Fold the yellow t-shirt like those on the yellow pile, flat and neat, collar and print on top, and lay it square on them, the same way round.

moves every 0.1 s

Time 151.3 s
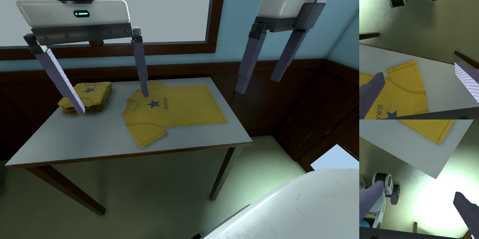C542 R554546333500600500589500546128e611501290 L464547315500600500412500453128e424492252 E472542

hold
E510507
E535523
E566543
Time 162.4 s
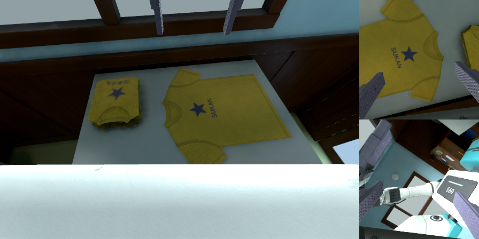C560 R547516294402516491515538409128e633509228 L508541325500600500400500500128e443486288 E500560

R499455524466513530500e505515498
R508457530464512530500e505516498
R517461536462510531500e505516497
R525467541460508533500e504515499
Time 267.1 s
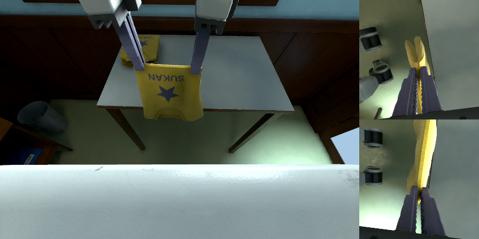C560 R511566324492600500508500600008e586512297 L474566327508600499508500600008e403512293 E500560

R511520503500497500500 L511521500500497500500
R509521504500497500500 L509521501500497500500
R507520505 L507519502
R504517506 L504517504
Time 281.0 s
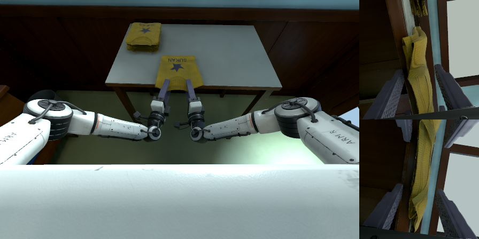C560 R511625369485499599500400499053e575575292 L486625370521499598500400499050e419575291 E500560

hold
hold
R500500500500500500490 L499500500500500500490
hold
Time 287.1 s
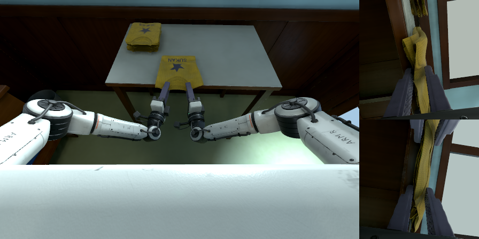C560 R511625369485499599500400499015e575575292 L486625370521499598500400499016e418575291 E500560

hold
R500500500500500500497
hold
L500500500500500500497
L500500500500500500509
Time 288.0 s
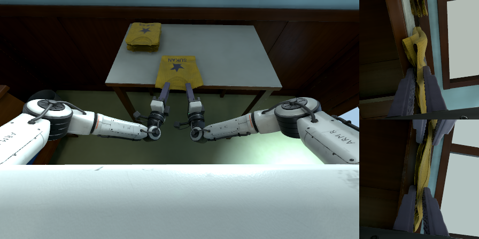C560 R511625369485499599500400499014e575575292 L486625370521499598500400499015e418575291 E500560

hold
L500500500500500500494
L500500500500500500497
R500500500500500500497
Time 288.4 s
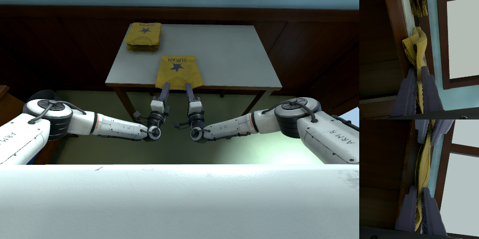C560 R511625369485499599500400499006e575575292 L486625370521499598500400499010e418575291 E500560

hold
hold
hold
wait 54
R500496499499500501500 L501496500498500500500
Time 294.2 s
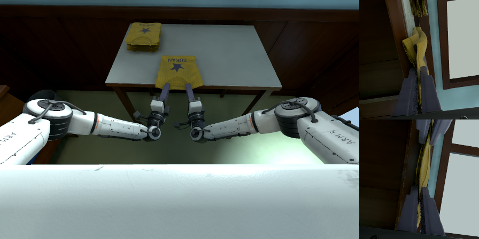C560 R511625369485500599500400500006e575575292 L486625370521499598500400499006e418575291 E500560

R500491499498500501500 L501491500497500501500
R501488500497500500500 L501487500497501501500
R501486501496500500500 L500486500496501500500
R500484501495500500500 L500484501495500500500e490483505
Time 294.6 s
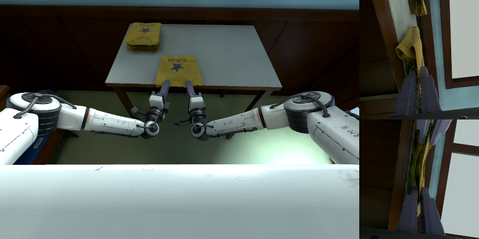C560 R511620369485505599500400505006e579571294 L486620370522505597501400505006e414570292 E500560

R500482501494500500500 L500482501494500500500e491481506
R500482502494500500500 L500483501493500500500
R500482502493500500500e509480506 L500482502493500500500
R500482503492500501500e509478506 L500482503492500500500
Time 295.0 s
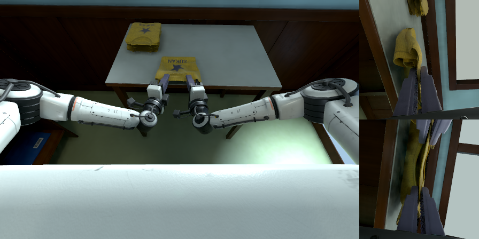C560 R511611370485516598501401516006e584563296 L486612370521516596501401516006e410562294 E500560

R501482504492500500500 L501482504491500500500
R500483504491500500500 L500483504491500500500
R500484505491500501500 L500483505492500500500
R500485505492500500500 L500485505492500500500
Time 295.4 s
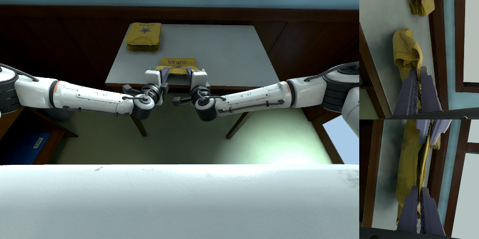C560 R511604372485528595501404529006e588554298 L486604372521529593501404529006e406552296 E500560

R500487505492500500500 L501487505492500500500
R500488505493500500500 L500489504492500501500
R500491503494500500500 L500491504494500501500
R500495502 L500494502497500500500
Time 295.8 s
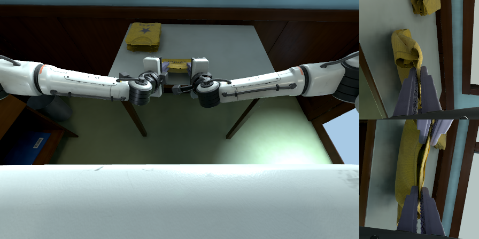C560 R511599373485538592501408538006e590548298 L487599374521538590502408538006e405545297 E500560

R500498501499500500500
hold
hold
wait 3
R500496502497500500500 L500496503497499500500
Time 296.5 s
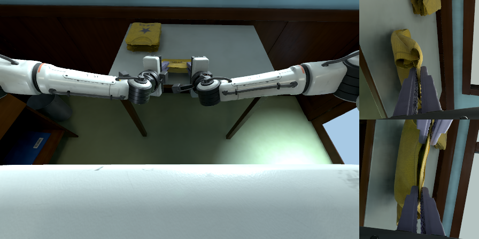C560 R511599373485538591501408539006e590547298 L486599374521538590502408539006e405544297 E500560

R500491505494500501500 L500492505494499500500e502483503
R500487506493500501500e501481502 L500488506493500500500
R500487506492500500500 L500486506492500500500
R500485507491500500500 L499484507491500500500
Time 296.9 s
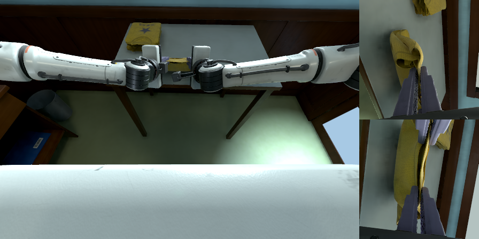C560 R511594376485547587502412548006e590540299 L486594377521547586501412548006e405536298 E500560

R500483507490500500500 L500483507490500501500
R501482507490500500500 L501482507490500501500
R500481507489500500500 L501481508490500500500
R500481508489500500500 L500481508489500500500
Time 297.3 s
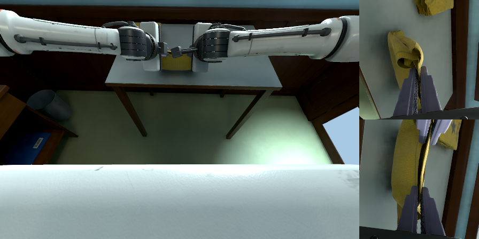C560 R511587379485560579502421561006e590530299 L487587380520560578502421561006e407526298 E500560

R500479508489500501500 L500480508488500501500
R500479508488500501500e493479500 L500479508488500501500
R500478508488500500500 L500479508488500500500
R500479508488500500490 L499479508488499500500
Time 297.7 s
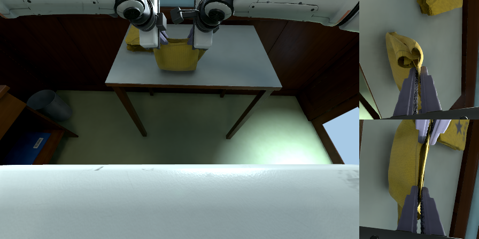C560 R511577383485573567503433574006e586522300 L486577384520573566502433574006e411517298 E500560

R500479508488500501500 L501479507488500500500e518486503
R501479507488500500500 L501478507488500500500e520489504
R501478506489500500500 L500478506489500501500
R500479504491500500500 L500480504490500501500
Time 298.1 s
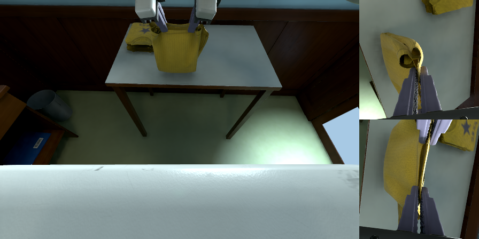C560 R511568386484584552503448585005e578518301 L487568387519584551503447585006e420513300 E500560

R500480503492500500500 L500480503491500500500
R500480503492500500500 L500480503492500500500
R500481503493500500500 L500481502493500500500
R500483502494501500500 L500483502494499500500
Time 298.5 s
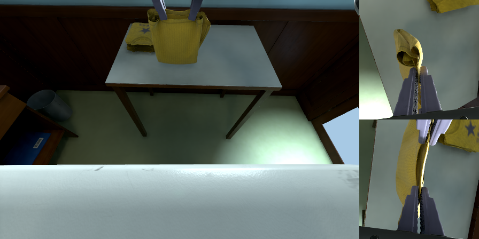C560 R511559387483589541503458591005e569514302 L487559388520590540503459591006e430511301 E500560

R500484501495501500500 L500484502495499501500
R500485501496500500500 L500485501496500501500
R500488500496500500500 L500488500497500500500
R499493500 L500493500
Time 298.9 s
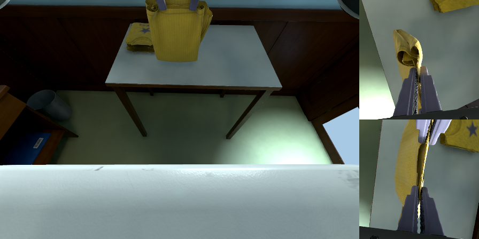C560 R511552388483592535503465594005e559512302 L487553388519592533503466594006e440510301 E500560

hold
L500500500500500501500
R501500500
hold
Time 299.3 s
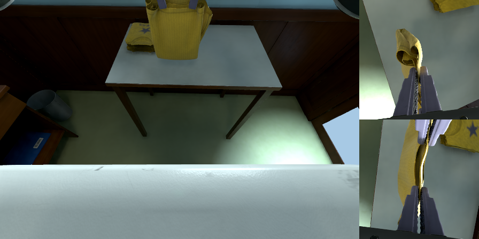C560 R511552388483592535503465594005e558511302 L487552388519593533503466594006e442509301 E500560

hold
hold
hold
hold
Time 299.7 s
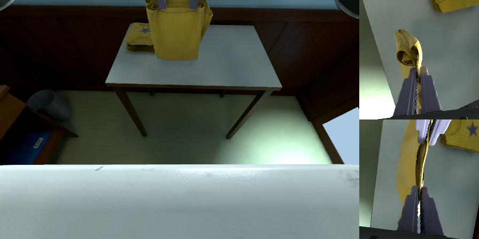C560 R511552388483592535503465594005e558511302 L487552388518593533503466594006e442509301 E500560

R498512499499500500500 L501511500
R497520499 L503519500500500499500
R496502501 L504502501
R495483500 L505483500
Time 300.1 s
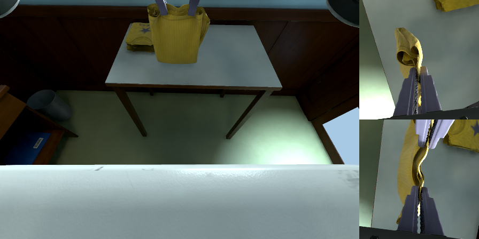C560 R510556388483593534504466594005e558513302 L488556388519592533503466594006e440511301 E500560

R494499498500499500500 L506499498
R495524500e507508503 L506524499e495506503
R496508502 L504508502
R499478500 L502478501
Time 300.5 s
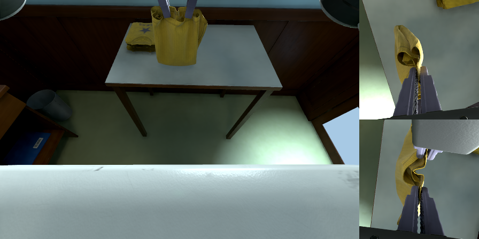C560 R508557388483593534503466594005e556513301 L490557388519593533503466594006e442511301 E500560

R501492497 L499492497
R503521499 L496521499
R506508503 L494508503
R507480500 L494480501
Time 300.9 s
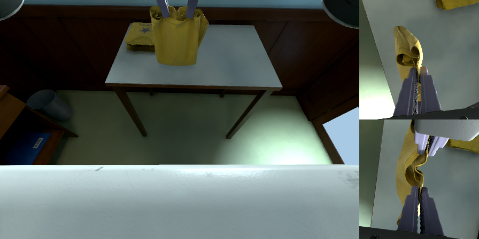C560 R509557388483593534503466594005e558513301 L489557388519592533503466594006e441511301 E500560

R506492496 L494492497
R504521499 L495521499
R500509503 L499508503
R496480501 L505479501
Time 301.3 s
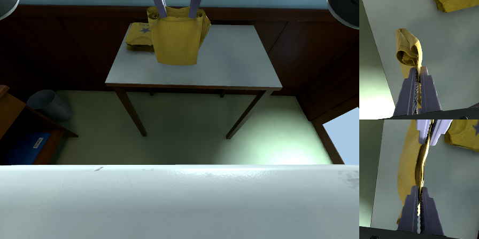C560 R511557388483593534503466594005e560514302 L487557389519592533503466594006e439511301 E500560

R493491497 L507491496
R494521499e506507502 L506522498e494506502
R499512503 L501512503
R505483500 L496482501
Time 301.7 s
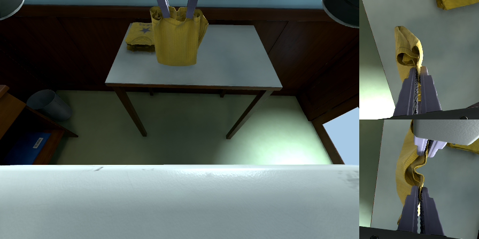C560 R509558388483593534503466594005e557513301 L489558388519593533503466594006e441511301 E500560

R506485496 L494485497
R506508498 L494509498
R505515502 L495515502
hold
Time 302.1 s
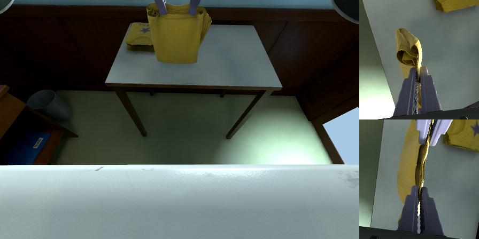C560 R511557388483593534503466594005e560513302 L487557388519592533503466594006e439511301 E500560

hold
hold
L500501501
hold
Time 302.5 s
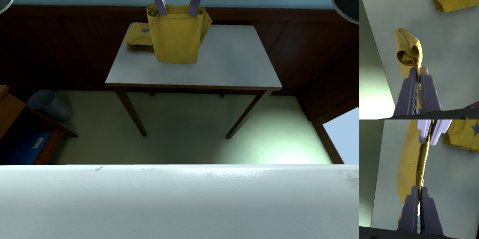C560 R511557388483593534503466594005e560513302 L487557389519592533503466594006e439511302 E500560

hold
hold
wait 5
R500501505502501499500 L500501505502500500500
R500503510504501499500 L500503509504500501500
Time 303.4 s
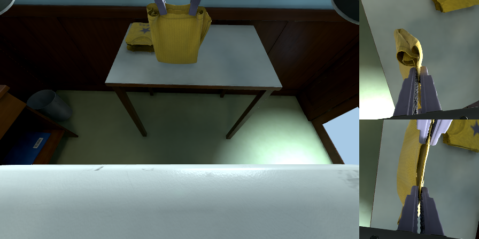C560 R511557388484592535503465594005e560513302 L487557390519592534503464593006e439511302 E500560

R500504512505500500500 L500504511505500500500
R501504512506500500500 L501504512505500500500
R501504513507500500500 L500504513506500500500
R501506513507500500500 L501506513506500500500
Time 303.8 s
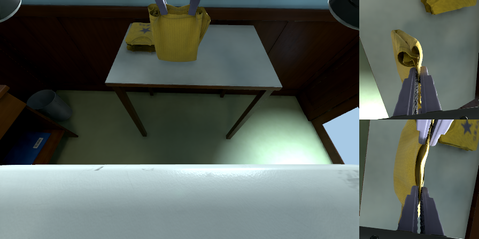C560 R511559394484589543503457590005e562515303 L487559395519589542503457590006e438513302 E500560

R501507513506500500500 L500507514507500500500
R500508514506500500500 L501508514507500500500
R500508514507500500500 L500508514507500499500
R500509514507500500500 L500509513507500499500
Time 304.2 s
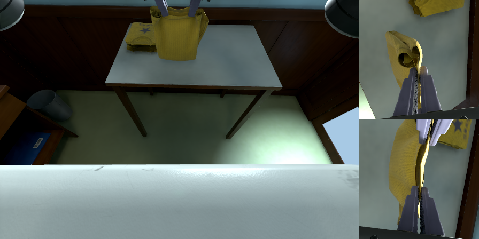C560 R512562400484584552503448585005e564518303 L487562401519584550503448585006e436516303 E500560

R500510514508500500500 L500511513507500500500e494503500
R500512514508500500500 L500512514508500500500
R500514514508500500500 L500513515508500500500
R499516515507500500500e502508500 L499516515507500500500
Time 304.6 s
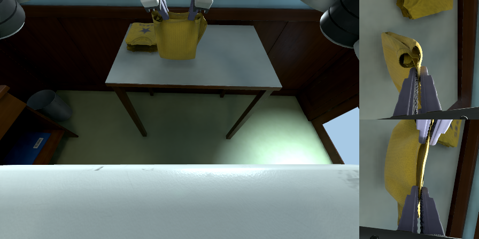C560 R512568406484578561503439579005e566522304 L487568407519578560503439579006e434519304 E500560

R499518514507500500500 L499518514507500500500
R499518511507500500500 L498518511508500499500
R499518506507500500500 L498518506507500499500
R498516501506500500500 L498516500506500500500
